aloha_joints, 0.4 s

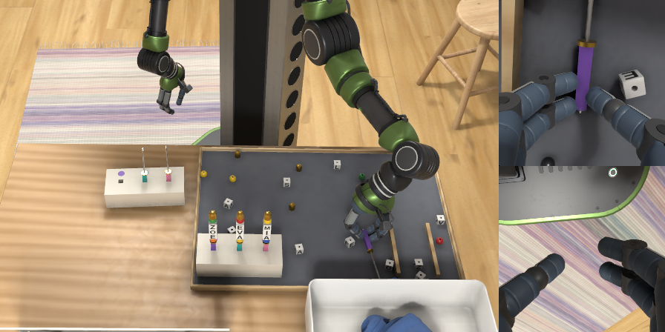R joints -21 -12 37 14 -64 10, 73 -198 548, 0 -1 -100, 100 0 0, 27, tips 0 -23 145, 12 22 147, -12 22 147. L joints 66 23 61 37 -98 71, 340 651 845, 0 1 -100, 73 -69 0, 6, tips 0 12 145, 12 -11 147, -12 -11 147. Torso joints 726. Base. Camera 1283 1043 2102, -54 -42 -73, -63 78 2
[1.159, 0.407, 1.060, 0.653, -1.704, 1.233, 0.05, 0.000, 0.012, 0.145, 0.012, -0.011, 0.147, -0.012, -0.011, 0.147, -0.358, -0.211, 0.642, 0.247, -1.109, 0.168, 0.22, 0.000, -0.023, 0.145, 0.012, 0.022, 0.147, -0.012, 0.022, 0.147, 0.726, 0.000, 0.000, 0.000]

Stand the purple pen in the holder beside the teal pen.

[1.171, 0.387, 1.090, 0.670, -1.660, 1.309, 0.00, 0.000, 0.008, 0.144, 0.012, -0.008, 0.145, -0.012, -0.008, 0.145, -0.358, -0.210, 0.641, 0.247, -1.109, 0.168, 0.22, 0.000, -0.023, 0.146, 0.012, 0.021, 0.147, -0.012, 0.021, 0.147, 0.726, 0.000, 0.000, 0.000]
